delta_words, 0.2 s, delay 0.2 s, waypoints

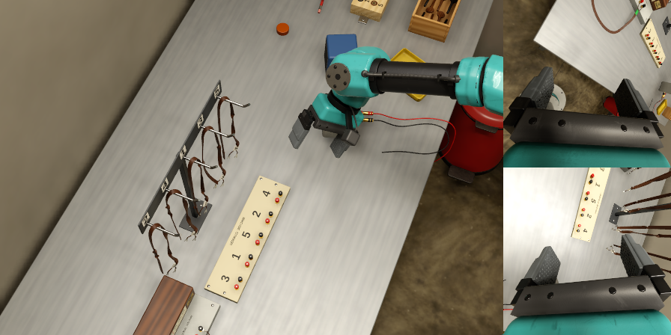R 98 1213 676, -46 79 -40, -85 -53 -7, 94. L 122 1251 64, -47 81 36, -1 -41 91, 94. Camera 1439, -3 89 46, 100 3 0

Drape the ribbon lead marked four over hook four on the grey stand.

done
